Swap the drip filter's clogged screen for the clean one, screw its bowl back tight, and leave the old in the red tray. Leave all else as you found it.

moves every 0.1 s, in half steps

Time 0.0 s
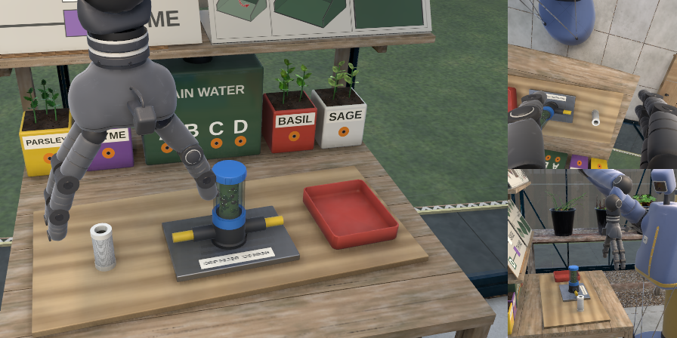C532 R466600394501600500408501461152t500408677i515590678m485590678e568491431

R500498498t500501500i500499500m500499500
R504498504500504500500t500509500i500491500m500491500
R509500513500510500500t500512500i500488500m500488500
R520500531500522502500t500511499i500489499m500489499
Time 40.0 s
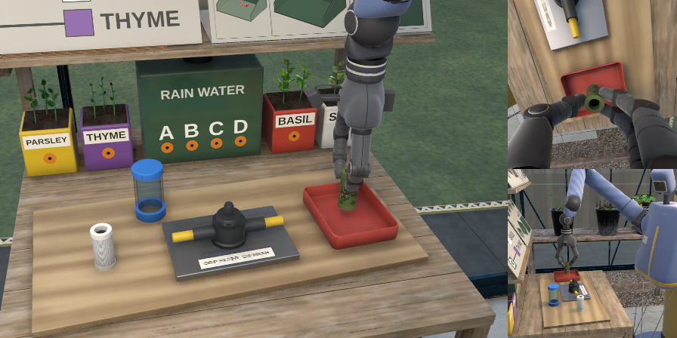C532 R543633460500600500500500600019t500479676i515520677m485522678e639493449

R500542498
R498536498
R498520498
R498508496
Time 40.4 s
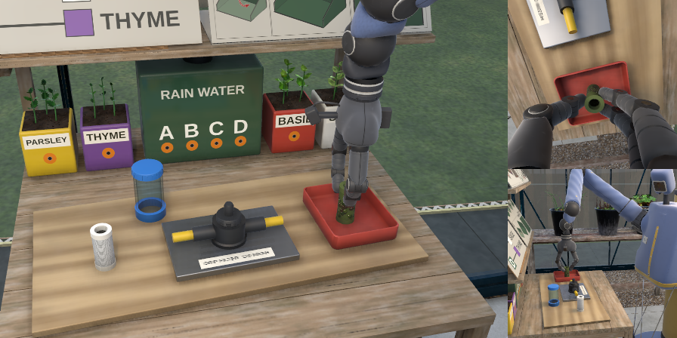C532 R543639460500600500500500600019t500479676i515520677m485521678e637497453

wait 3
Rt500509497i500493498m500492498
R498498498t500501500i500499500m500499500
Rt500498500i500501500m500501500
R498498498t500498500i500503500m500503500
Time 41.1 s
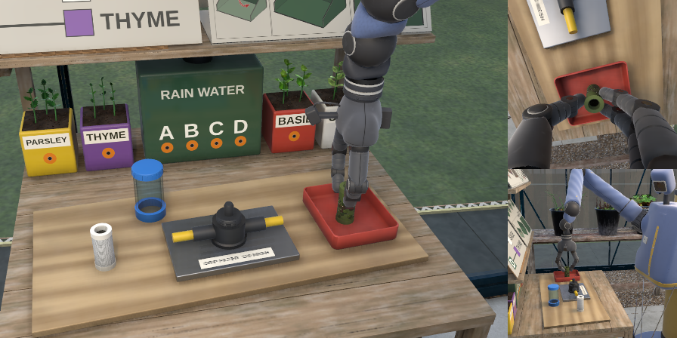C532 R543639460500600500500500600022t500477676i515521678m485523678e637497453

R500496498t500497500i500504500m500504500
R500492498t500492500i500509500m500508500
R498482496t500483500i500517500m500516500
R498468496t500484500
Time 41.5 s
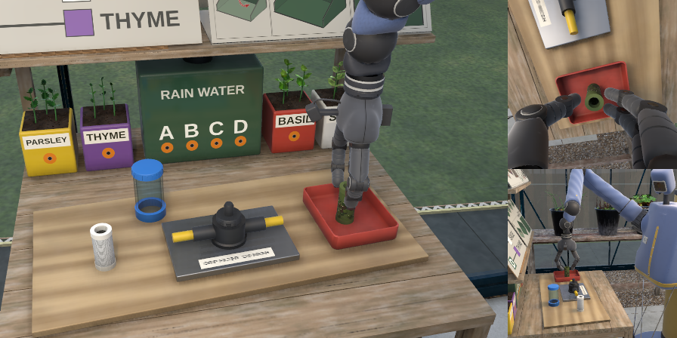C532 R543638460500600500500500600039t500469676i515530678m485531678e638496452

R496442498e514472477
R488422495i500504500e510462467
R461418485e484462469
R431432477e453470479
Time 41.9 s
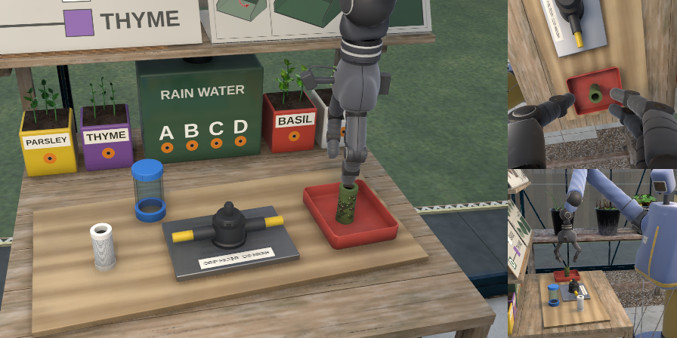C532 R539624459500600500500500600059t500458676i515540678m485540678e639489446

R406458473e422482491
R394484468e406496499
R390498468e402504503
R390498466e404508501
